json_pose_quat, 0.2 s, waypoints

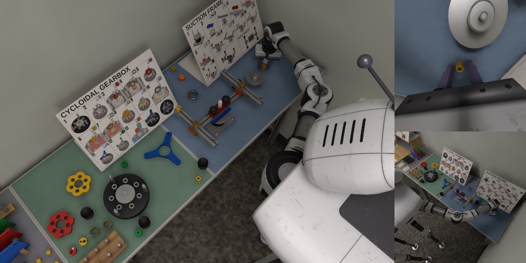R 664 -518 20, 0 0 -100, 77 64 0, 33. Base. Camera 218 385 1227, 31 -33 -89, -71 -71 1
{"arm": {"position": [0.664, -0.518, 0.020], "rotation": [0.001, 0.422, 0.906, -0.002], "gripper": 0.033}, "base": [0.000, 0.000, 0.000]}

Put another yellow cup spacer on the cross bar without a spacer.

{"arm": {"position": [0.664, -0.518, 0.021], "rotation": [0.003, 0.416, 0.909, 0.002], "gripper": 0.000}}
